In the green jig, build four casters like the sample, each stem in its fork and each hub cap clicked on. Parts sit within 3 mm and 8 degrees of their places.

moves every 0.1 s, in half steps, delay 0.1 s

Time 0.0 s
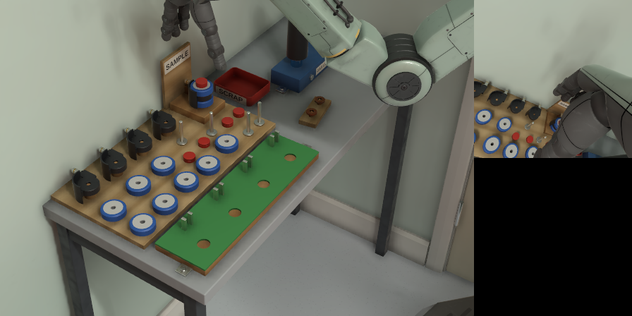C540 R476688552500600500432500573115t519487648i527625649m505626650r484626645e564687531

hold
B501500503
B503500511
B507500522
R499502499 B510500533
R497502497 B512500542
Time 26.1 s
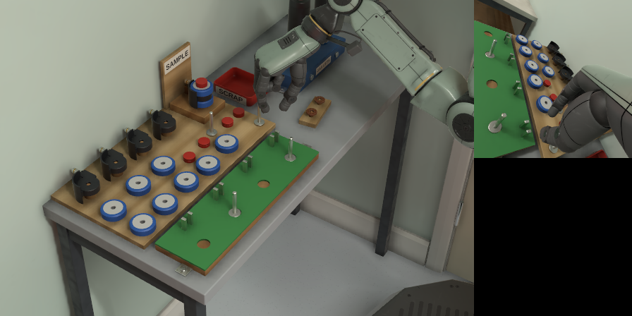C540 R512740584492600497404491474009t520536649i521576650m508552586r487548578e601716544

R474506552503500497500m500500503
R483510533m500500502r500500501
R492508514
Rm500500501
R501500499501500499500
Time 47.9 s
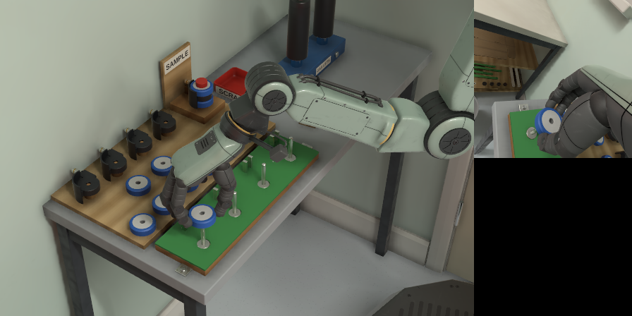C540 R479742502500600500403500474041t520526648i531586650m508587649r487551568e587714528

R501510501
R500516500
R500518500500498500500
R501514499
R500506500500500500500
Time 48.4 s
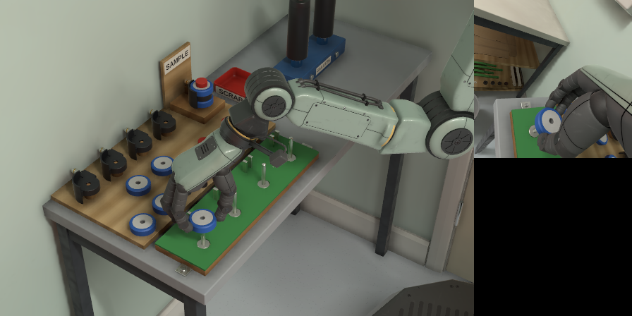C540 R480746502500600500404500474041t520526648i531586650m508587649r487551568e588714528

hold
R500500500
hold
R500508500
R500528500
R500542500t501511498i499495499m500494499r500501500
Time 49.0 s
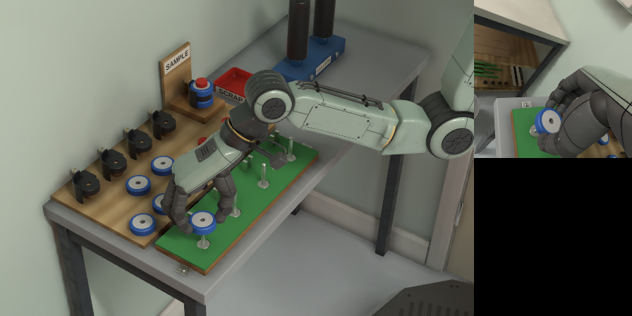C540 R479748502500600500403500474041t520526648i531586650m508587649r487551568e589715528

R500542500t500501500i500499500m500499500r500501500
R500536500t500499500i500501500m500501500r500499500
R501526501r500499500
R501514501t500500499i500501500m500501500
Rt500499500i500501500m500501500
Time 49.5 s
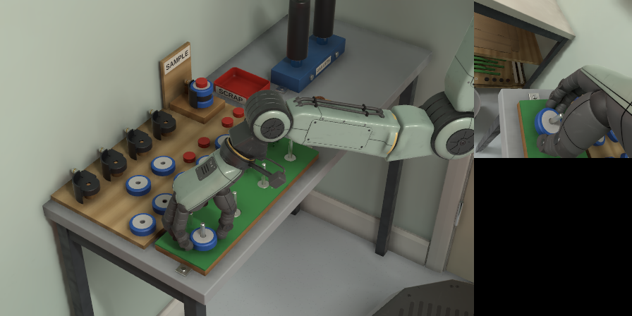C540 R480757502500600500403500474045t519523649i531587650m508588650r487550568e591715529

Rt500496500i500505500m500505500
Rt500494500i500507500m500506500r500499505
Rt500496500i500505500m500504500r500498507
Rr500499509
R501488499r500499507
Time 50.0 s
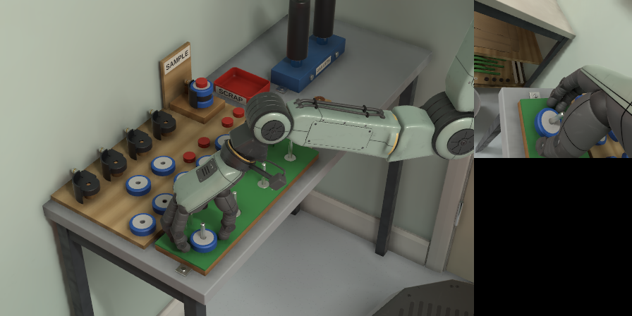C540 R480758502500600500403500474056t519518648i531594650m509594650r487549573e591715529

R501462499
R499442501r500500502
R496436504r500500501
R486444515500502500500
R469462534
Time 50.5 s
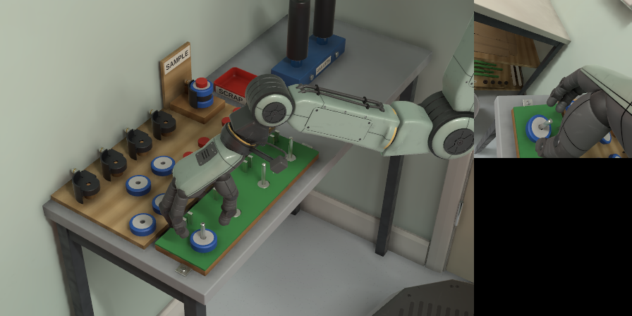C540 R479745502499600500403499474057t519518648i531594650m509594650r487548579e587714528

R454480553501504499500
R442492569
R436500574500504500500
R436506574500506500500
R436510574500506500500
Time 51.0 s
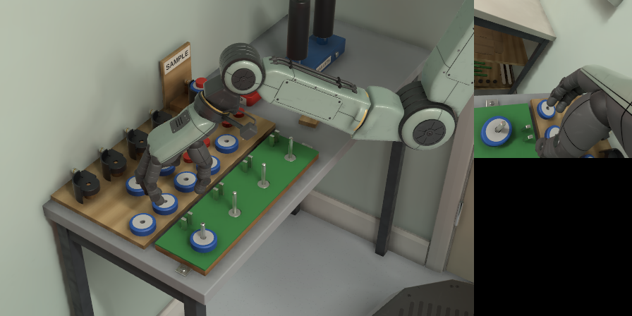C540 R465742519501600500403500478057t519518648i531594650m509594650r487548579e573709533

R437514573501506501500
R442516569
R450516557500504503500
R461516545
R474516531
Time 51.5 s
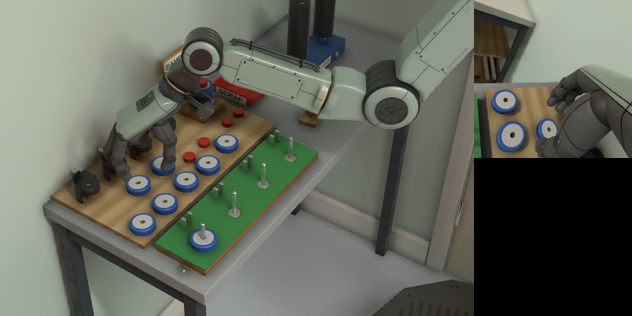C540 R449746538501600500402501482057t519518648i531594650m509594650r487548579e561703539

R486512515
R495506506
hold
hold
R503520500
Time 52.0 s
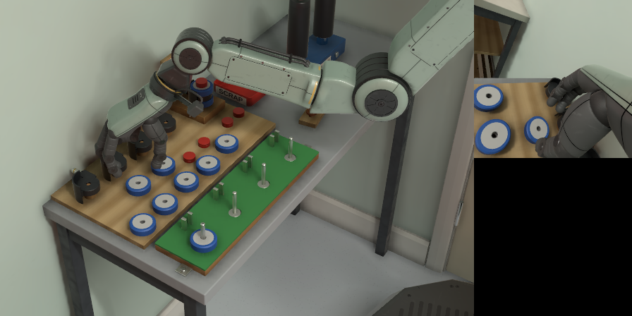C540 R446748541500600500402500482057t519518648i531594650m509594650r487548579e559702540

R503540500
R501546501
R500540500
R501528499500502500500
R501516499t500502500i500498500m500498500
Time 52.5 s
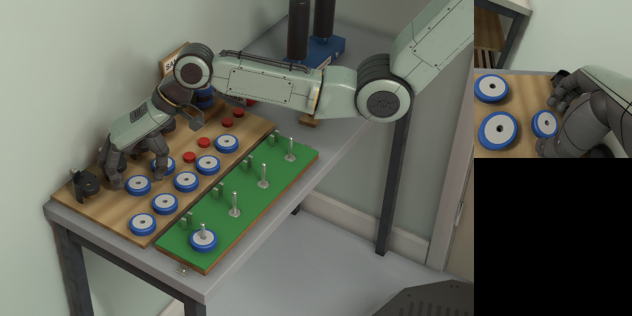C540 R446758541500600500402500482057t519518648i531594650m509594650r487548579e560703540

Rt500505500i500495500m500495500
R500504500m500495500
Rt500504500i500495500m500495500
Rt500504500i500495500m500495500
Ri500495500m500495500
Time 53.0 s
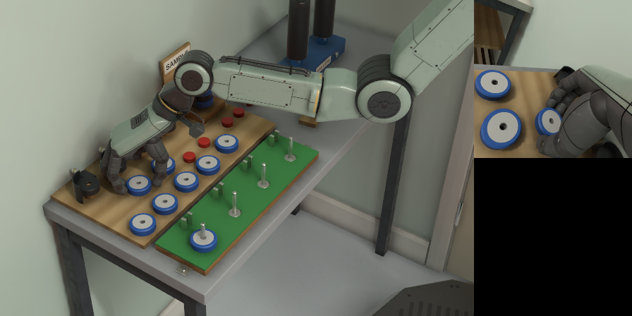C540 R446759541500600500401500483046t520523648i531588650m508588650r487548579e561703540

Rt500499500i500498500m500499500
R501496501t500507499i499498499m500497499r500500499
R501480501t501515498i499495499m499494498r500500497
R506462497t502521496i499492498m499492497r500500496
R534458488t501519496i499491498
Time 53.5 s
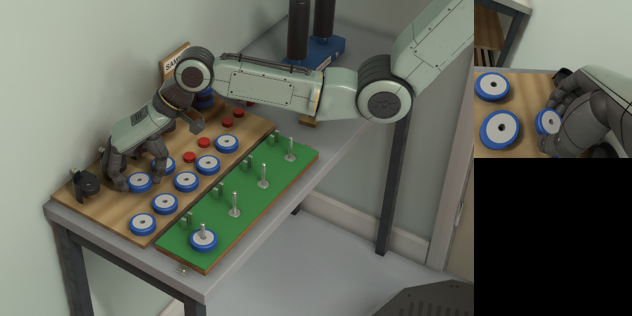C540 R447755541500600500401500483042t520525649i531586650m508586650r487548577e561703539

R566464474500502500500t501519496i499489498m500490497r500500497
R582468467500504500500r500500497
R587470466500506497500r500500497
R588476464500506497500r500501497
R588478464499504499500r500501497
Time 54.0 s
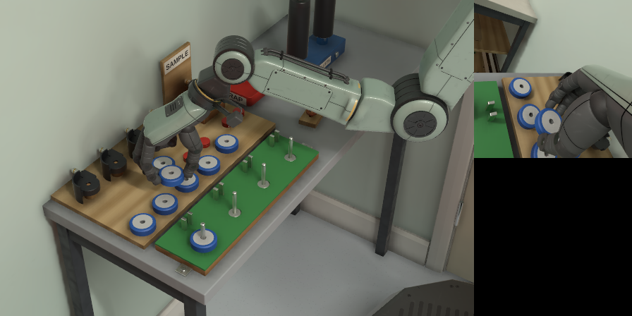C540 R468746533499600500401499487041t520525649i531585650m508586650r487548572e580712535

R588480464499504499500
R587484466500504497500r500501497
R577488470500504497500
R561492475
R545500481r500502499
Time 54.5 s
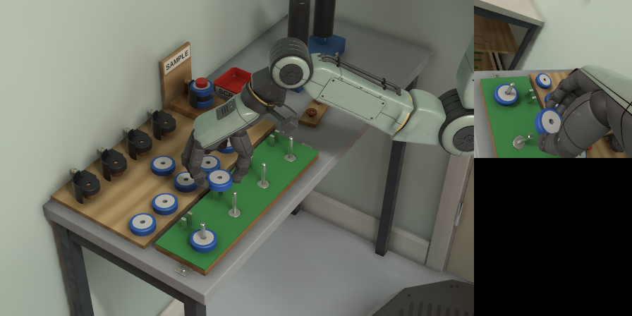C540 R490742524499600500400499491041t520525649i531585650m508586650r487550568e600717532

R531504488
R514504494
R504502498
hold
R500500500500502500500
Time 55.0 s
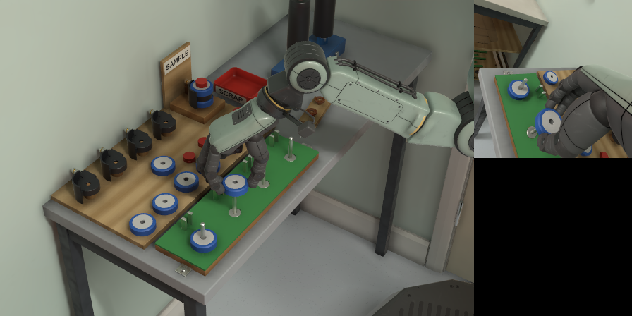C540 R494742522500600500400500491041t520525649i531585650m508586650r487552567e603717532

hold
hold
R499506499
R499514499
R500518500
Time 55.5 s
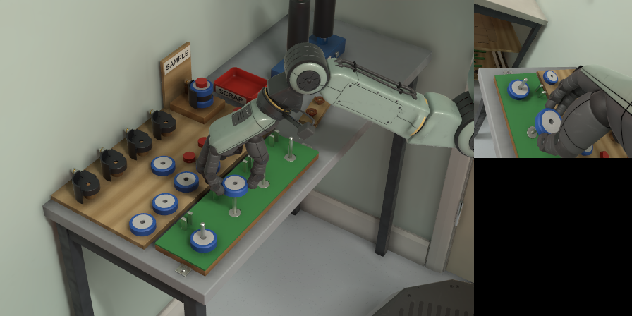C540 R494744522500600500400500491041t520525649i531585650m508586650r487552567e604717532

R500516500
R500510500
hold
hold
hold
R500520500
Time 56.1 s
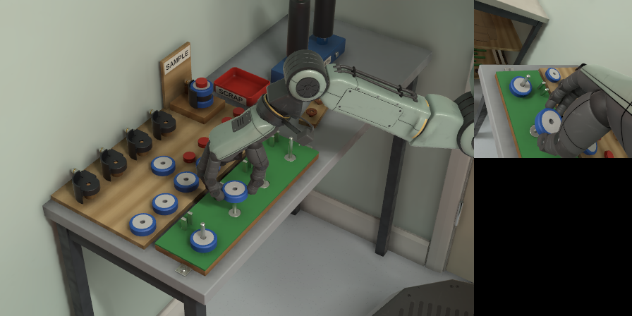C540 R494746522500600500400500491041t520525649i531585650m508586650r487552567e605717532

R500540500t500514497i499492498m500493498
R500544500t500505499i500497499m500497499
R500540500t500499500i500501500m500501500
R500530500
R500518500i500501500m500501500
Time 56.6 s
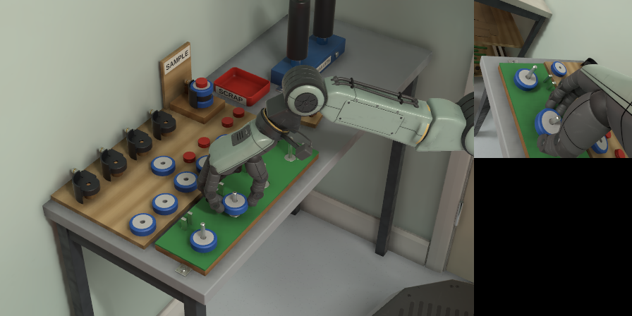C540 R494756522500600500400500491044t519523649i531586650m508587650r487552567e607717532

R500508500t501500500i500501500m500501500
Rt500498500i500503500m500503500
Rt500494500i500508500m500507500r500499503
Ri499506500m500506500r500499506
Rt500497500m500503500r500499506
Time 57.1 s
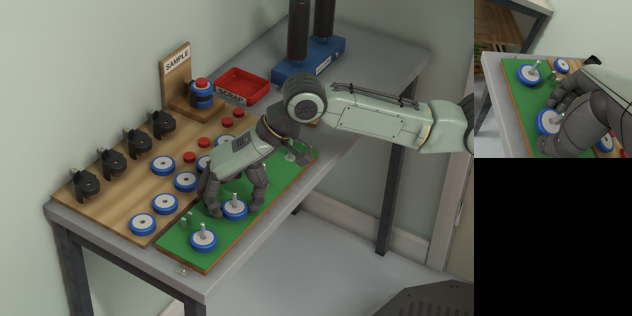C540 R494758522500600500400500491053t519520649i531592650m508592650r487551569e608717532

R500494500r500499507
R500468500t500501500r500499506
R499440501r500498505
R495432506
R488440513
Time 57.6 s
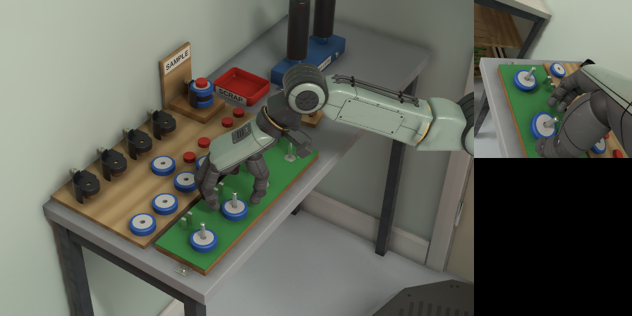C540 R493749522500600500400500492056t519519649i530594650m508594650r487549579e605717532

R463458534
R437478556
R423494568
R419504575
R419510575
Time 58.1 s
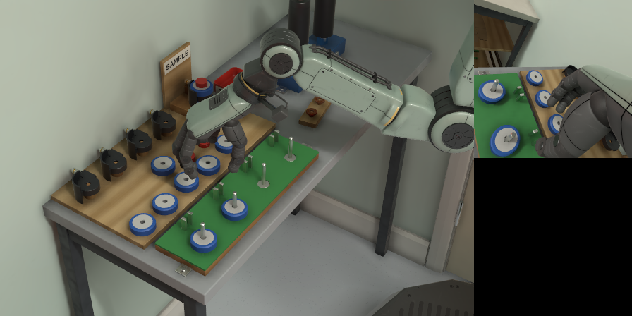C540 R479741536500600500400500491056t519519649i530594650m508594650r487548579e586714536

R422514572
R429518565
R440520556
R456520541
R473518524
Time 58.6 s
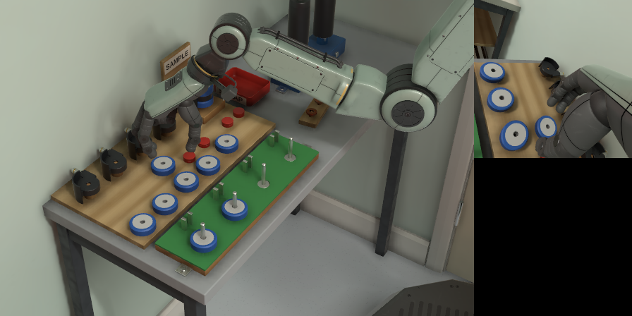C540 R460746554501600500400501491056t519519649i530594650m508594650r487548579e570707543

R489510509
R499502501
hold
hold
R500520500
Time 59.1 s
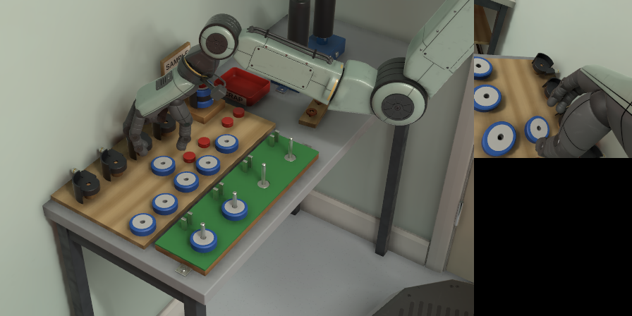C540 R457748556500600500400500491056t519519649i530594650m508594650r487548579e569707543

R500540500
R501546499
R503540500
R503530500
R500516500t500502500i500499500m500498500
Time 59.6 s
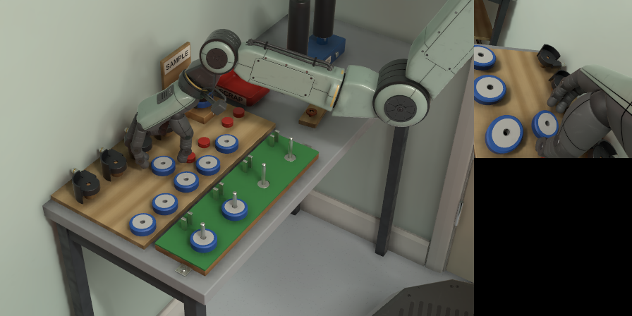C540 R458758556500600500400500491056t519519649i530594650m508594650r487548579e571708543

R500508500t500505500i500495500m500495500
Rm500495500
Rt500504500i500495500m500495500
R500500500t500504500i500495500m500495500
Rm500495500
